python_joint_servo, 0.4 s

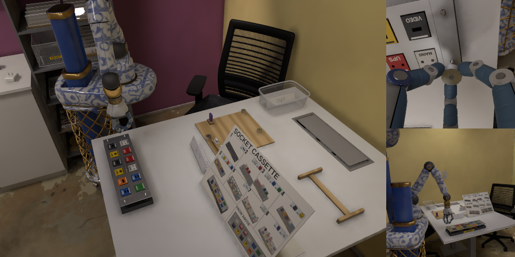R joints 84 24 5 135 -6 20 -149, 118 -314 106, 0 0 -100, 25 97 0, 20, tips 0 -17 146, 17 10 146, -15 9 146. Torso joints 525. Base. Camera 514 -1331 962, -5 77 -64, 100 5 -2
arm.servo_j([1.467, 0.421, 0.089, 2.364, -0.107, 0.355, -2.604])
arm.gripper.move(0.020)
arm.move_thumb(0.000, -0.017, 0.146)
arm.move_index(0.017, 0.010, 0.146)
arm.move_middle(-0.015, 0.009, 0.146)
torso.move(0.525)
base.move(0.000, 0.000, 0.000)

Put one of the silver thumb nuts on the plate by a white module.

arm.servo_j([1.433, 0.480, 0.072, 2.372, -0.121, 0.289, -2.571])
arm.gripper.move(0.006)
arm.move_thumb(0.000, -0.008, 0.142)
arm.move_index(0.004, 0.003, 0.139)
arm.move_middle(-0.003, 0.003, 0.140)
